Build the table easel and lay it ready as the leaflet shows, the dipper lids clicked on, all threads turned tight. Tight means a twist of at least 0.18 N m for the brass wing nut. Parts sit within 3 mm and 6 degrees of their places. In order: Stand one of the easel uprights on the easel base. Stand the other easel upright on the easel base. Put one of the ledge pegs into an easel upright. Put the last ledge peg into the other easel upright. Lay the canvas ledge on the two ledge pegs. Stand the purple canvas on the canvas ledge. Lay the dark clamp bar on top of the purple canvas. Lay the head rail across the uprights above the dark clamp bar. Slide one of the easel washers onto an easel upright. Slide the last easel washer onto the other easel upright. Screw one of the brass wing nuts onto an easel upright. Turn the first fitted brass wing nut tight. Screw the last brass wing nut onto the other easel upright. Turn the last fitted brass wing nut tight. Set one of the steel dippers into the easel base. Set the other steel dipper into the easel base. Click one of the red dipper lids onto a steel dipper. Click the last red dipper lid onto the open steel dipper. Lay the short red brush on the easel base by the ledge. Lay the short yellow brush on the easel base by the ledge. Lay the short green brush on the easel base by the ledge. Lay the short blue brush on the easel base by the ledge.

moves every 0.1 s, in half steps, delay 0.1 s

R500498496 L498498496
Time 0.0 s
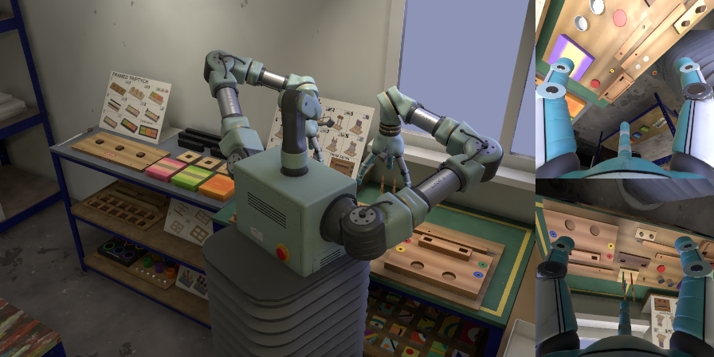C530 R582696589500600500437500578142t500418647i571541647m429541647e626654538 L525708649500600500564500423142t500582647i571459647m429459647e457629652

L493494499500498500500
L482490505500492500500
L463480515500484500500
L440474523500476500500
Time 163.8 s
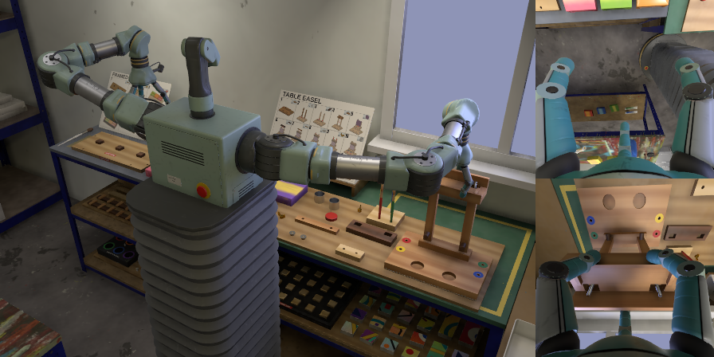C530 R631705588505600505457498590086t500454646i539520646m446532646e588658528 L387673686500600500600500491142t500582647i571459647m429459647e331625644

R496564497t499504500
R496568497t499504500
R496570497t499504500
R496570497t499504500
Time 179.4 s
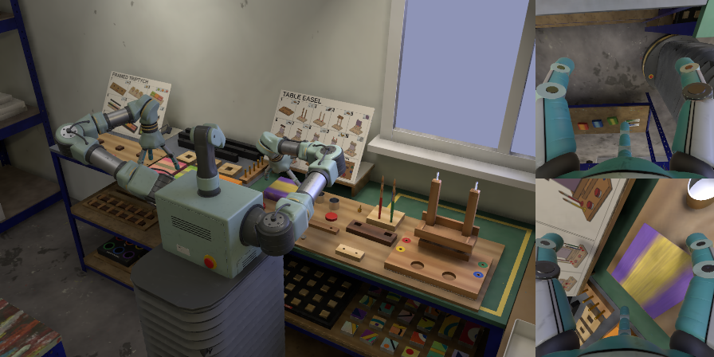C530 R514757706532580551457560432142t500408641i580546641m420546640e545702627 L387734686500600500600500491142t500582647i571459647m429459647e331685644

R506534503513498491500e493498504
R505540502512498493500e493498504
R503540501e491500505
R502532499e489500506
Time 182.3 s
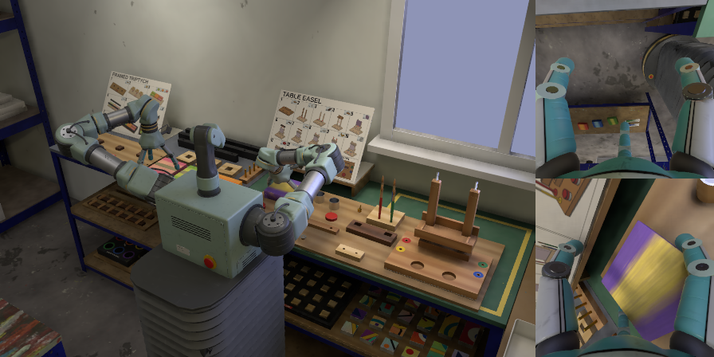C530 R515767707535575557460567437139t500430649i572537645m427537644e543701628 L387734686500600500600500491142t500582647i571459647m429459647e331685645

Ri486497504
hold
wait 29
R502496499
R502492499
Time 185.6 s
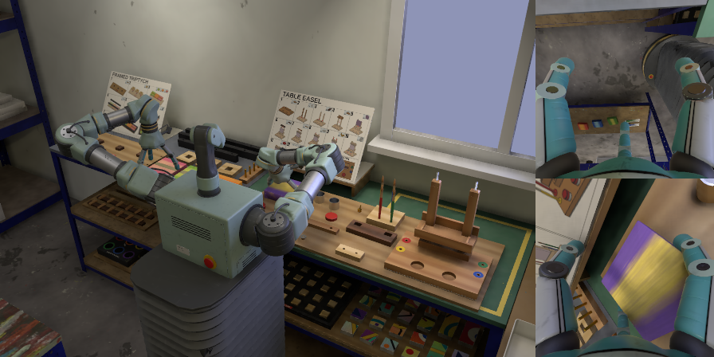C530 R515767707535575556460567437138t500430649i571536645m427537644e543701628 L387734686500600500600500491142t500582647i571459647m429459647e331685645

R502482499
R501472497
R501462497
R500454496m512498504
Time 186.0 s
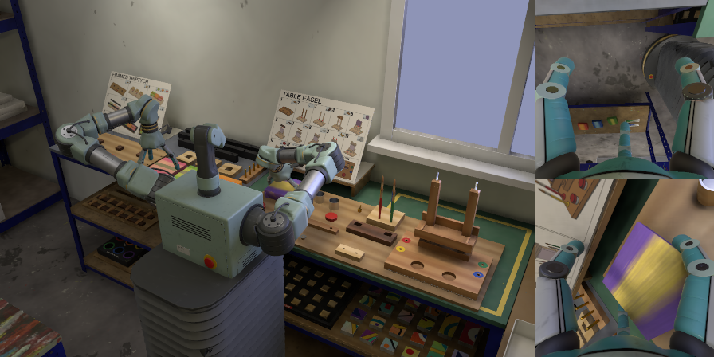C530 R515763707535574557461567437137t500430649i570536646m428537645e543699628 L387734686500600500600500491142t500582647i571459647m429459647e331685645

R500452496
R500452496
R501460497
R501470497
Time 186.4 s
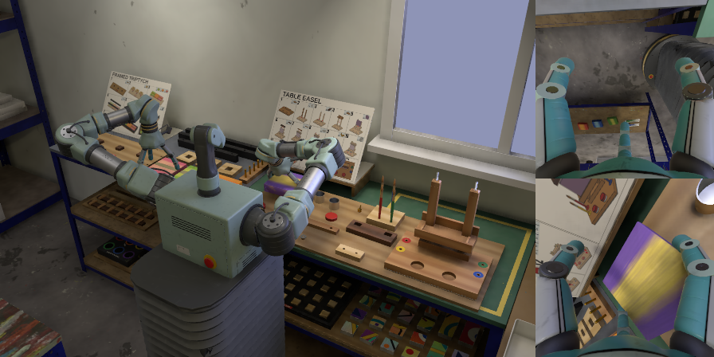C530 R515756707535574557461567437137t500430649i570536646m428537645e543694627 L387734686500600500600500491142t500582647i571459647m429459647e331685644

R501482497
hold
hold
hold
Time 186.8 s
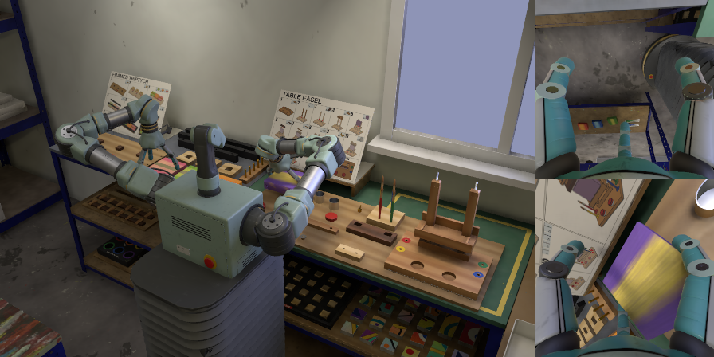C530 R515755707535574557461567437137t500430649i570536646m428537645e543693626 L387734686500600500600500491142t500582647i571459647m429459647e331685645

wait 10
R500490491502504504500
R499482485504508507500
R499470473507514512500
R500460462509520518500
R504450448512526523500
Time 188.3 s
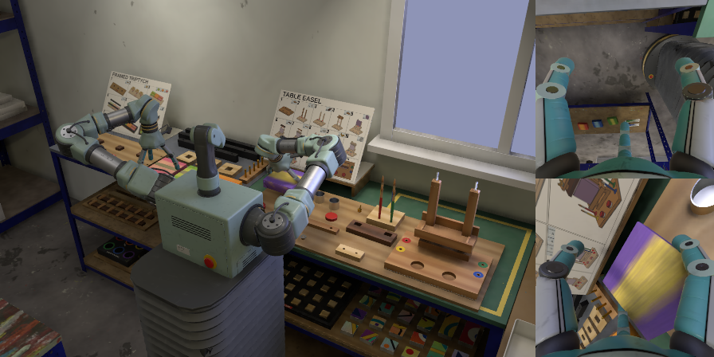C530 R515752705535574557455567441137t500430649i570536646m428537645e545691625 L387734686500600500600500491142t500582647i571459647m429459647e331685645

R507442440512530527500
R510442438512530527500
R510448443511528526500
R511460453509522520500
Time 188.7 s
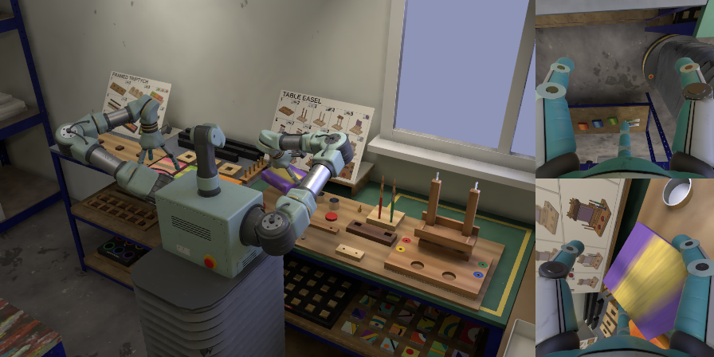C530 R515744696533575557437563454137t500430649i570536646m428537645e551687619 L387734686500600500600500491142t500582647i571459647m429459647e331685644

R509470466507516514500
R507480478
R503490489502504504500
R502494495
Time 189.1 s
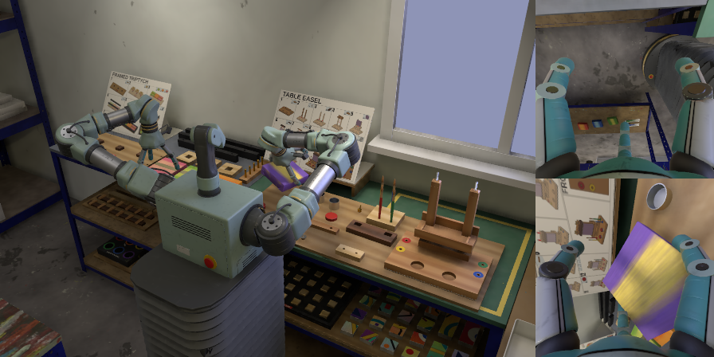C530 R517739691532575557429559463137t500430649i570536646m428537645e554685616 L387734686500600500600500491142t500582647i571459647m429459647e331685645

hold
hold
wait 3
B500502498
B500503495
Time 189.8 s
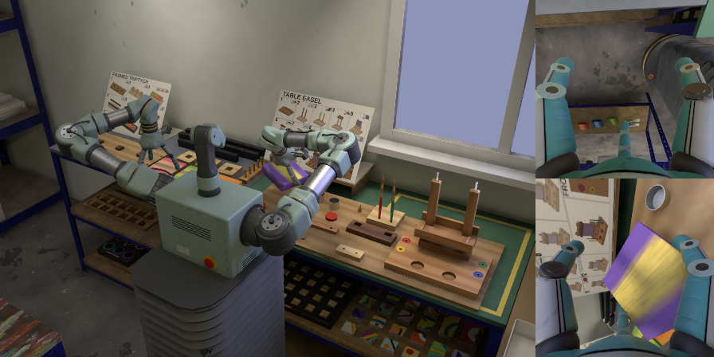C530 R517739691533576557428559463137t500430649i570536646m428537645e554685616 L387734686500600500600500490142t500582647i571459647m429459647e331685645

B500505493
B500506492
B499507491
B499508489
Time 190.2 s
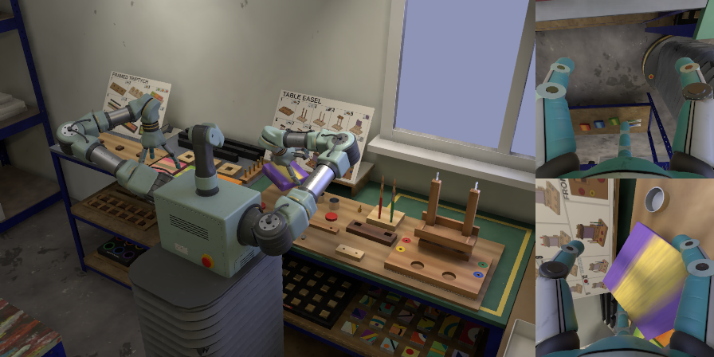C530 R518739691534576556427559465137t500430649i570536646m428537645e553685615 L388734689500600500599500488142t500582647i571459647m429459647e330685649

B500509488
B500510487
B500510486
B500510485
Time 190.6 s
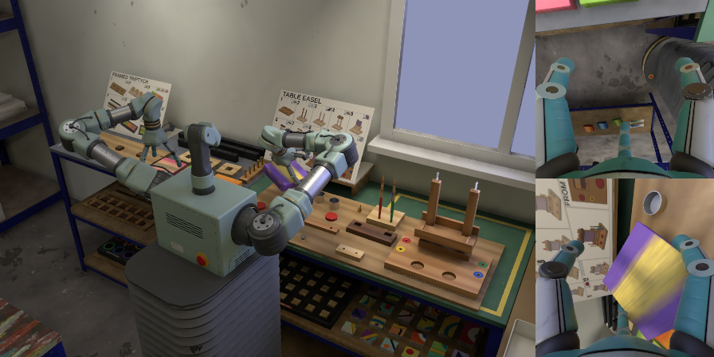C530 R519739690536576555426559467137t500430649i570536646m428537645e551685613 L389734693500600500599500484142t500582647i571459647m429459647e330685655

B499510485
B499511486
B500511486
B500510486
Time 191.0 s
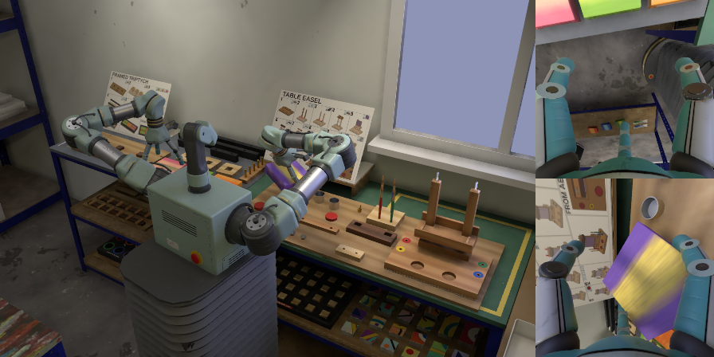C530 R520739689538576553425559471137t500430649i570536646m428537645e549685611 L390734698500600500598500480142t500582647i571459647m429459647e330685663

B499509487
B499509488
B500508489
B500506491
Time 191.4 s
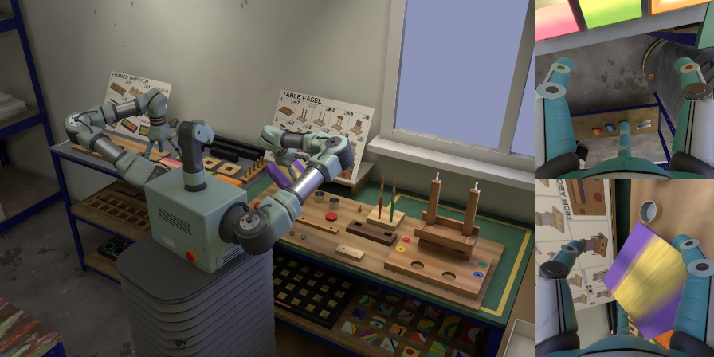C530 R521739688540576552424559473137t500430649i570536646m428537645e547685609 L392734702500600500597500476142t500582647i571459647m429459647e330685669

B500505493
B500504495
B500503496
hold
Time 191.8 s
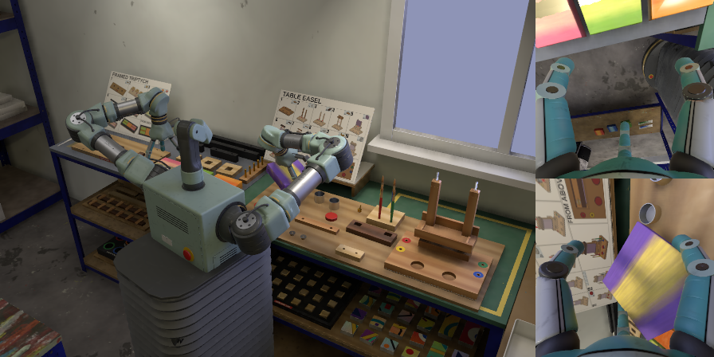C530 R521739688541576551423559475137t500430649i570536646m428537645e546685608 L393734704500600500597500475142t500582647i571459647m429459647e331685672

B500501498
B500503496
B500505493
B500507490
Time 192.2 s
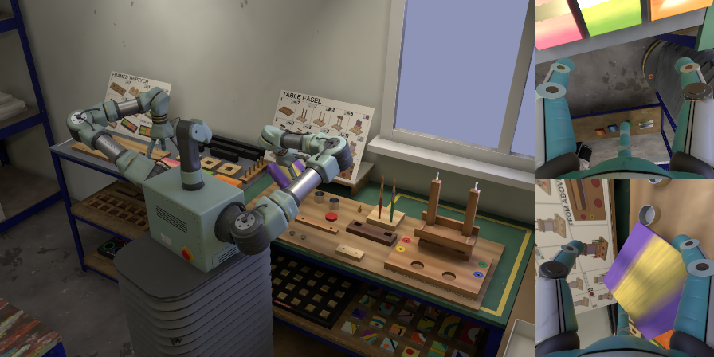C530 R522739688542576550423559476137t500430649i570536646m428537645e546685608 L394733705500600500596500474142t500582647i571459647m429459647e331685674

B499509488
B499510487
B500510487
B500509488
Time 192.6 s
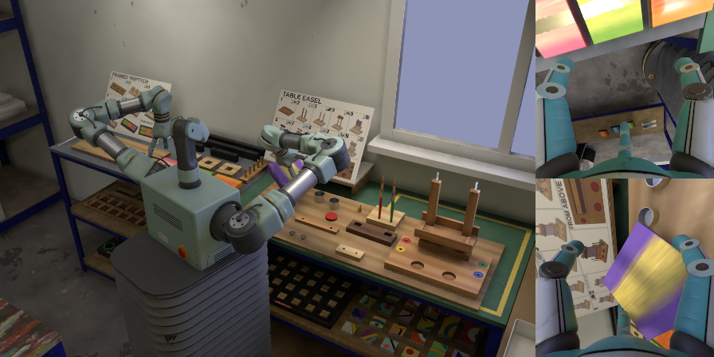C530 R522739687544576549422559478137t500430649i570536646m428537645e544685606 L395734709500600500595500470142t500582647i571459647m429459647e331685680

B500508489
B500506492
B500504495
hold
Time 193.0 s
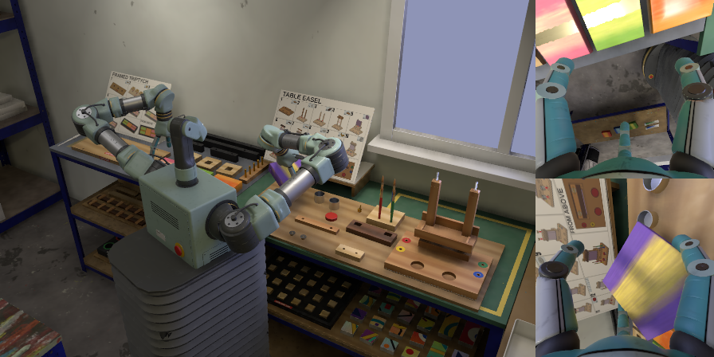C530 R523739687545576548422559480137t500430649i570536646m428537645e542685605 L396734712500600500595500468142t500582647i571459647m429459647e332685685

hold
hold
hold
hold
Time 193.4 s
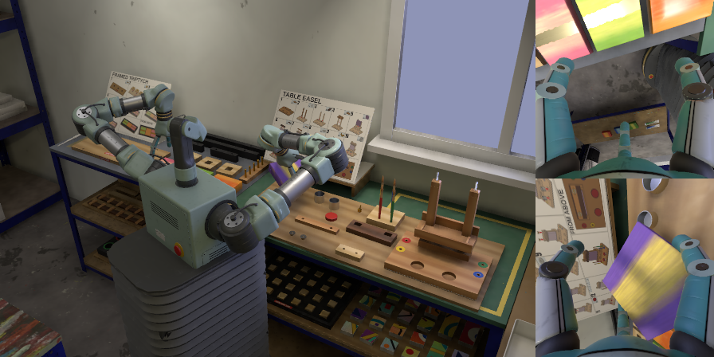C530 R523739687545576548421559480137t500430649i570536646m428537645e542685605 L396734712500600500595500468142t500582647i571459647m429459647e332685685

hold
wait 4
R502496495
R504490486504504503500
R508482473506510508500
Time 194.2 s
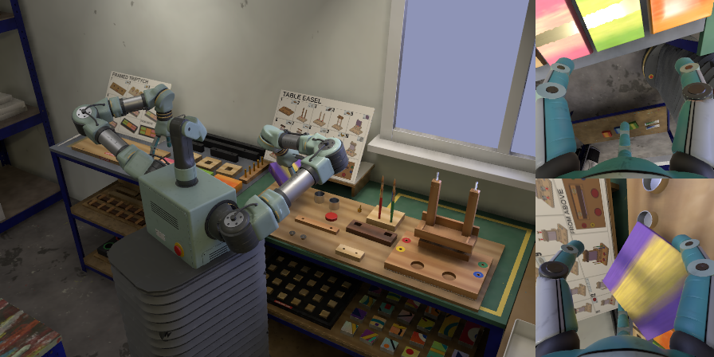C530 R524739686545576548421559481137t500430649i570536646m428537645e543685605 L396734712500600500595500468142t500582647i571459647m429459647e332685685

R517470450512518514500
R523460429516524521500
R536448406521532527500
R547442387526538532500
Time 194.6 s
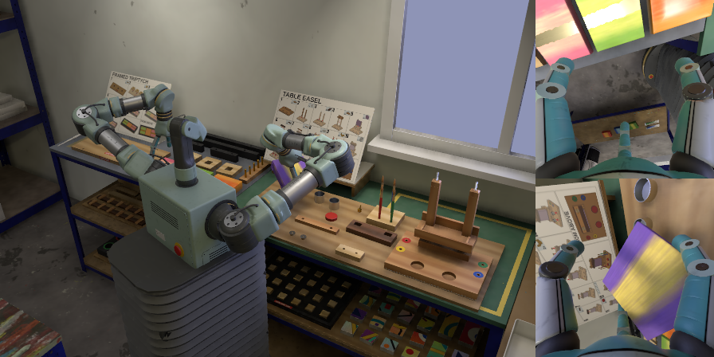C530 R527734677543576549414551495137t500430649i570536646m428537645e548684596 L396734712500600500595500468142t500582647i571459647m429459647e332685685

R559440376527542533500
R565440371527544533500
R571444370527544533500
R576450369527542533500
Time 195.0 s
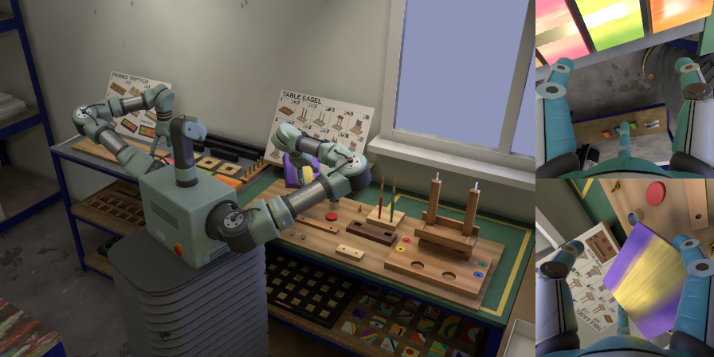C530 R537724657541576551409533524137t500430649i570536646m428537645e558686573 L396734712500600500595500468142t500582647i571459647m429459647e332685685

R583456370527540533500
R586460371526540532500
R591464373526540532500
R592468374524540533500e496544342
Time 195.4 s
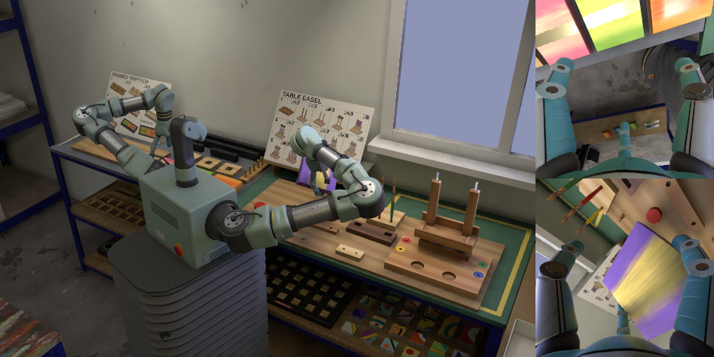C530 R550718636539575553413511548137t500430649i570536646m428537645e562693547 L396734712500600500595500468142t500582647i571459647m429459647e332685685

R596472377524540533500
R598474378526542532500
R602480381526542532500
R606486383527542533500
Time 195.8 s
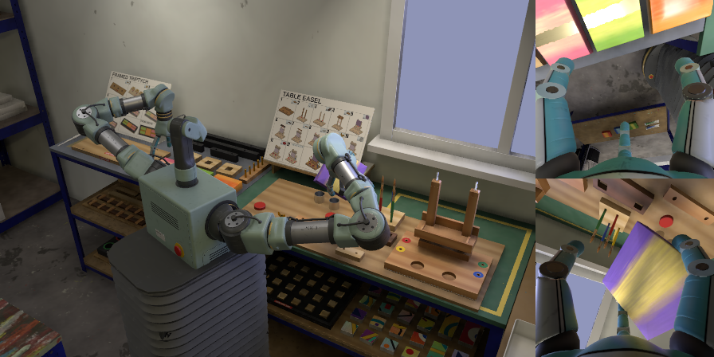C530 R566714616538574555426488567137t500430649i570536646m428537645e559701522 L396734712500600500595500468142t500582647i571459647m429459647e332685685

R609492386527542533500
R613496388529544534500
R615502392529546534500
R616510398530546536500
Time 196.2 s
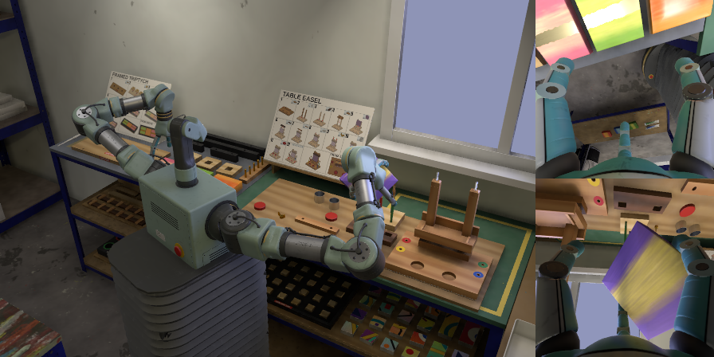C530 R584713598537572558449464578137t500430649i570535646m428537645e552708505 L396733712500600500595500468142t500582647i571459647m429459647e332685685

R618520406531548538500
R618528415532550540500
R617538429532552540500
R612548443532552540500
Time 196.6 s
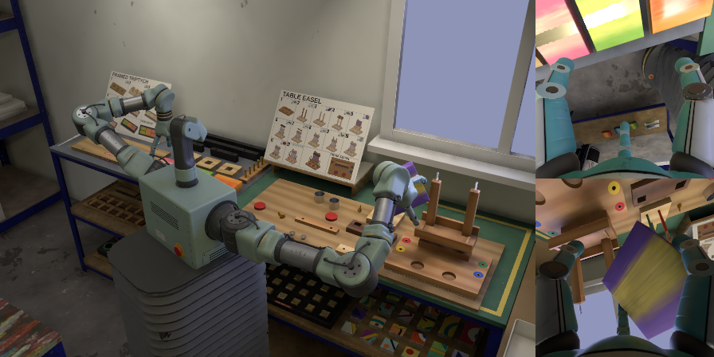C530 R604718584537570561482441579137t500430649i570535646m428537645e547712498 L396733712500600500595500468142t500582647i571459647m429459647e332685685

R606558462532552540500
R596564476532552540500
R580564494530548536500
R564560502525542530500e509510518
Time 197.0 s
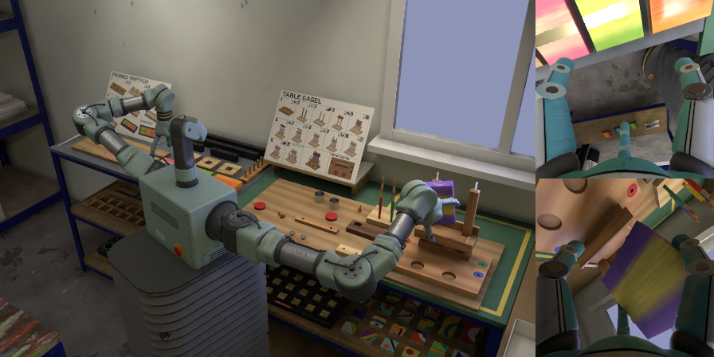C530 R620728579540568562518428567137t500430649i570535646m428537645e548714499 L396733712500600500595500468142t500582647i571459647m429459647e332685685

R545548508520532521500e511508517
R530534509515522515500e507504512
R514520506509512509500
R505506502
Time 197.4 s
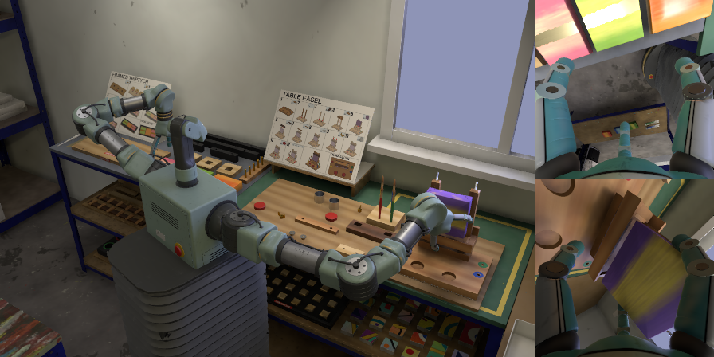C530 R627735580542566562536425556137t500430649i570535646m428536645e549715501 L396733712500600500595500468142t500582647i571459647m429459647e332685685

hold
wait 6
R496494502
hold
hold
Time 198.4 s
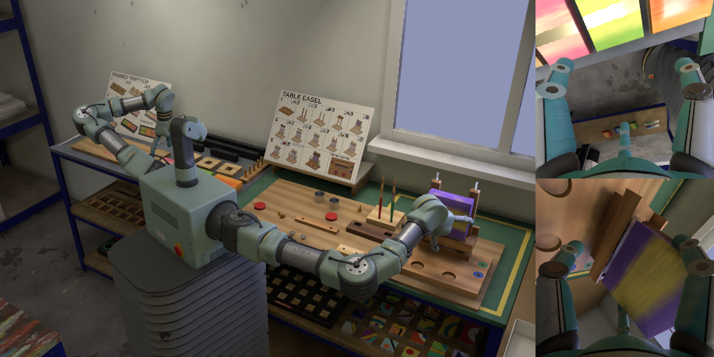C530 R627736580542566562536425555137t500430649i570535646m428536645e549715501 L396733712500600500595500468142t500582647i571459647m429459647e332685685

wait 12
R498498501502500499500
R499498503
R503502505504500498500
R506504508505500497500
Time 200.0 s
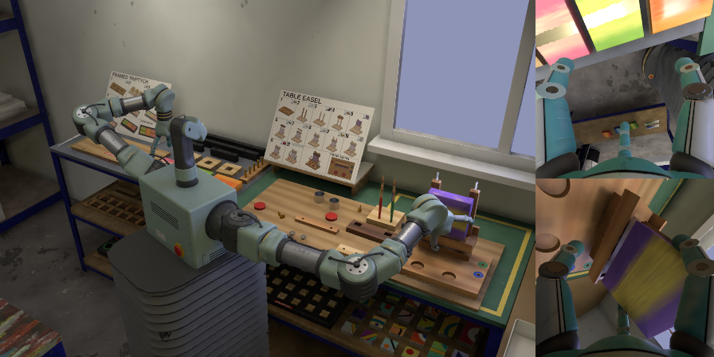C530 R627736581542566563536425555137t500430649i570535646m428536645e549715501 L396733712500600500595500468142t500582647i571459647m429459647e332685685

R506508508504500495500
R505510509
R503512505
R501514506502500499500
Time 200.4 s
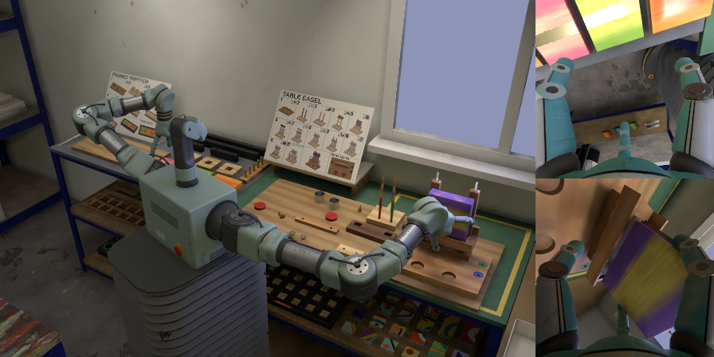C530 R629737582543564564535423553137t500430649i570535646m428536645e550716502 L396733712500600500595500468142t500582647i571459647m429459647e332685685

R499514503
R499514503
R498510501
R497508499
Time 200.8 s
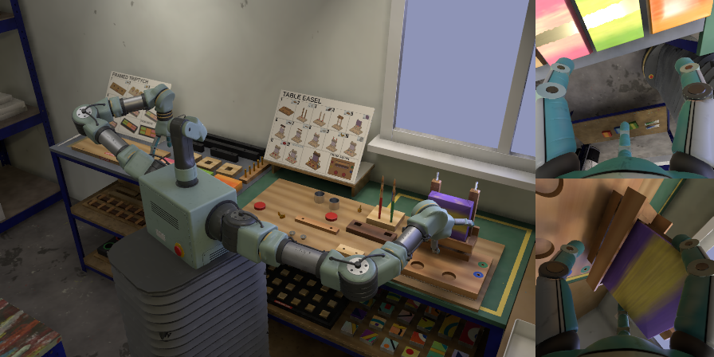C530 R629740583543563564535423553137t500430649i570535646m428536645e550716502 L396733712500600500595500468142t500582647i571459647m429459647e332685685

hold
R499500498i489497504m511497504
Rt500495499i494500503m507500503
Rt500486495i502505499m499504499
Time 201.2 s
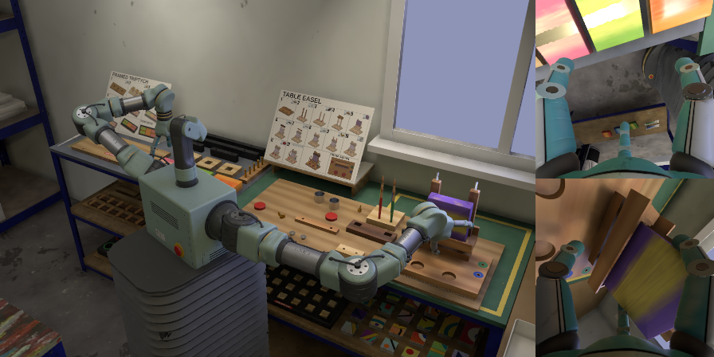C530 R629741583543563564535422553138t500430649i571535646m428537645e549717502 L396733712500600500595500468142t500582647i571459647m429459647e332685685

Rt500481493i508508496m494507497
Rt500485493i507508495m494508496
Ri506507495m495507496
R497496499i502503498m498503498
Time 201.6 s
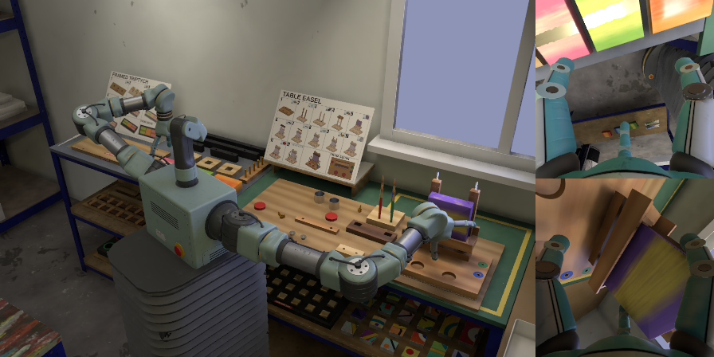C530 R629741583543563564535422553142t500410642i578544642m422544642e550717502 L396733712500600500595500468142t500582647i571459647m429459647e332685685

hold
Rm500499501
Ri499500501
Rt500501501
hold
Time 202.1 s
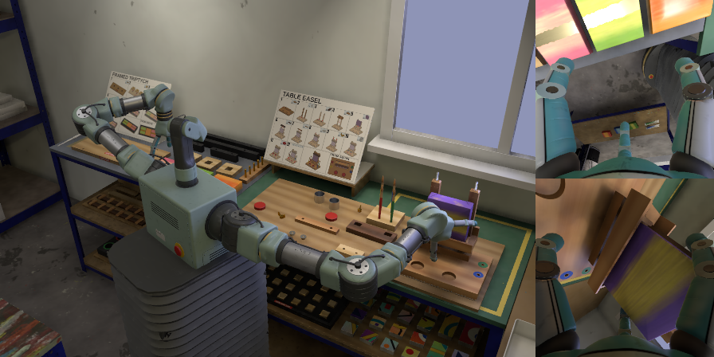C530 R629741583543563564535422553142t500409641i579546641m421546641e550717502 L396733712500600500595500468142t500582647i571459647m429459647e332685685

Rm501500500
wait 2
R495494496
R494490492
R488482486
R484476479
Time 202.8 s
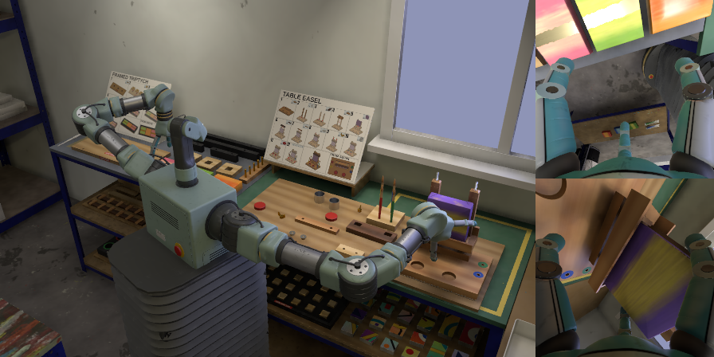C530 R628740582543563564535422553142t500409642i579546641m422545641e549716501 L396733712500600500595500468142t500582647i571459647m429459647e332685685

R481470472
R478466467
R478466467
R480470470
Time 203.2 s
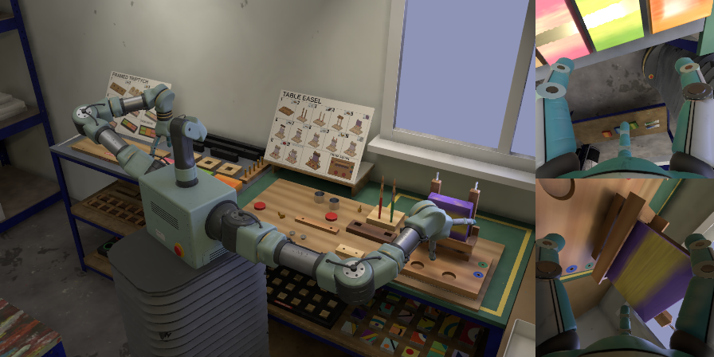C530 R625736577543563564535422553142t500409642i579546641m422545641e546715497 L396733712500600500595500468142t500582647i571459647m429459647e332685685

R483476477
R487482484
R491488491
hold
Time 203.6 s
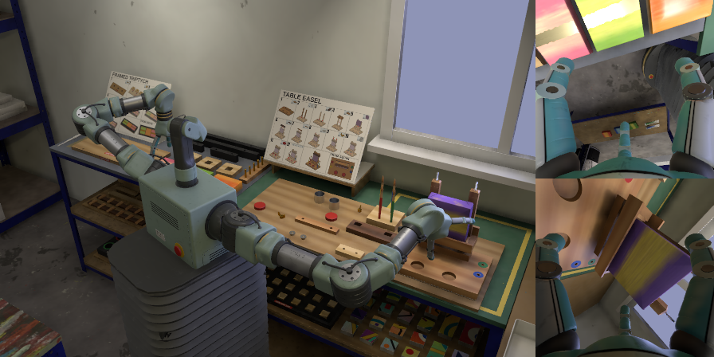C530 R623733574543563564535422553142t500409642i579546641m422545641e544714495 L396733712500600500595500468142t500582647i571459647m429459647e332685685

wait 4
R499498498
hold
hold
hold
Rt500504503i496497503m503498503
Rt500512505i489494505m510494505
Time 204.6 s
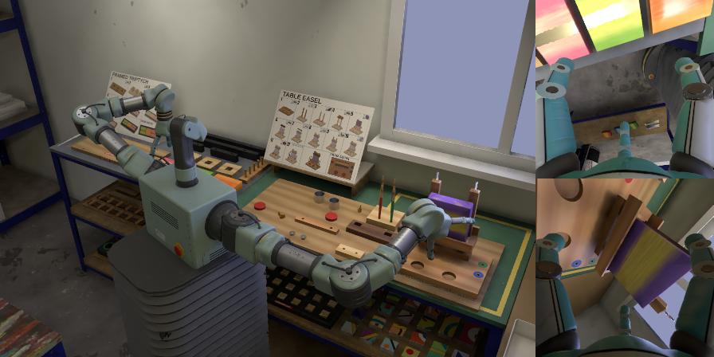C530 R623733574543563564535422553142t500410642i578545642m422545642e544714495 L396733712500600500595500468142t500582647i571459647m429459647e332685685

Ri489494505m511494505
Rt500509502i491495503m510494503
Ri490494501m510494501
Rt500503500i490494500m511494500
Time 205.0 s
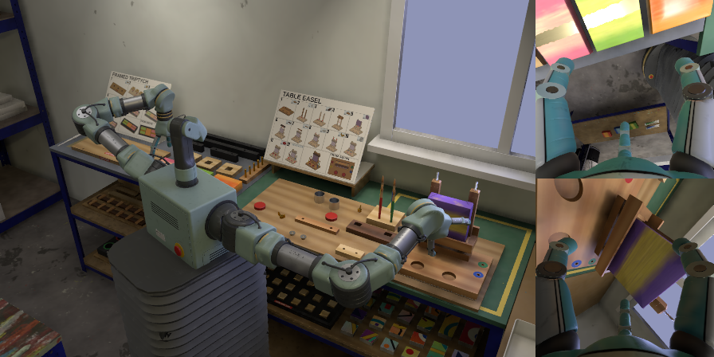C530 R623733574543563564535422553135t500423647i564538647m435537647e544714495 L396733712500600500595500468142t500582647i571459647m429459647e332685685

Rt500504500i491494500m510494500
Rt500510500i491494500m510494500
Rt500510500i490494500m510494500
Rt500509500i492495500m504498500
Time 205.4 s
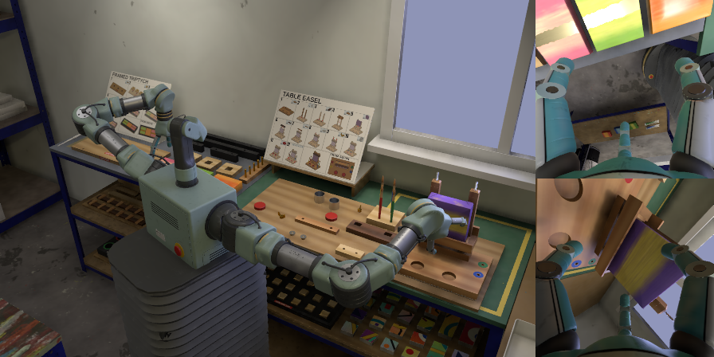C530 R623733574543563564535422553108t500433647i552530647m449530647e544714495 L396733712500600500595500468142t500582647i571459647m429459647e332685685

Rt500508500i496498500m504498500
Rt500508500i498499500
Rt500504500m501499500
Rt500501500i493496500m507496500
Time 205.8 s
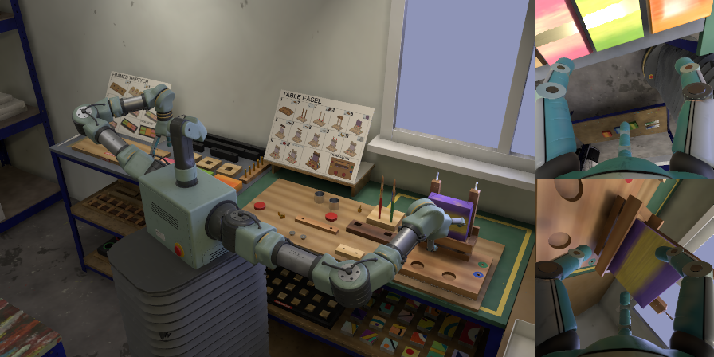C530 R623733574543563564535422553097t500442647i548527647m452528647e544714495 L396733712500600500595500468142t500582647i571459647m429459647e332685685

Rt500501500i499500500m501499500
Rt500503500i497498500m504498500
Rt500504500i502502500m498501500
Ri502501500
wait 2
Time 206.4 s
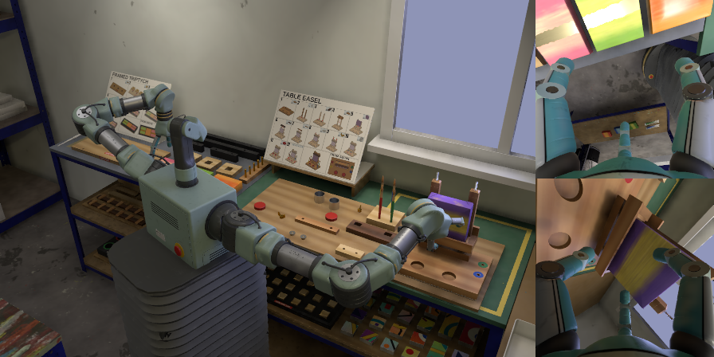C530 R623733574543563564535422553092t500446647i547527647m454527647e544714495 L396733712500600500595500468142t500582647i571459647m429459647e332685685

R499496498 L497496499
R499490498e501492502 L497490499e501492502
R497478499e501480502 L497480499e501482502
R497466499e501468502 L499468498e501470502
R497454499e501458502 L497456499e501458502
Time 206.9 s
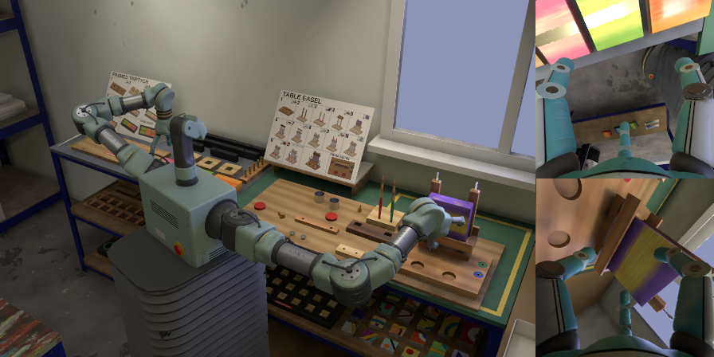C530 R623730574543563564535422553092t500446647i547527647m453527647e544712495 L396731712500600500595500468142t500582647i571459647m429459647e332682685

R497444499e501450502 L497446499e503448501
R497434499e503446505 L497434499e503440501
R497432499e505444504 L499432498e503438501
R499436498e502444504 L499436498e503440501
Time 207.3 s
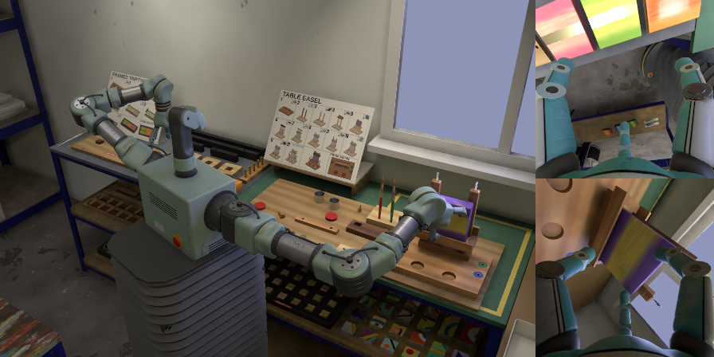C530 R623721574543563564535422553092t500446647i547527647m453527647e544704495 L396721712500600500595500468142t500582647i571459647m429459647e332673685

R499440498e502444504 L497442499e503444501
R498444501e501448502 L497448499e501450502
R497446499e501450502 L497450499e502452504
R497446499e501450502 L497448499e502450504
